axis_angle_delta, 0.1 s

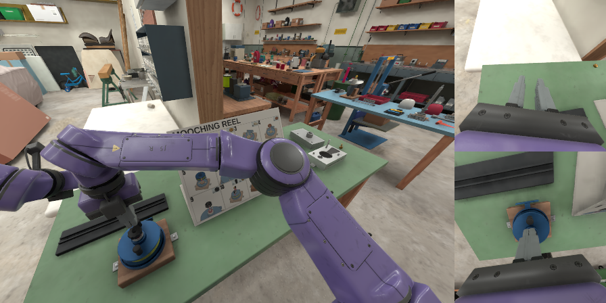R 395 160 136, 0 0 -100, 29 -96 0, 0. L 583 334 137, 77 0 -64, 0 -100 0, 24. Base. Camera 135 -21 494, 79 -20 -58, -25 -97 0

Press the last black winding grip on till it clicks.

right position: 1.9 0.5 -1.3; rotation: 0.51 -0.86 0.03 0.3; gripper: 0.5
left position: 0.0 0.0 0.0
base: 0.0 0.0 0.0
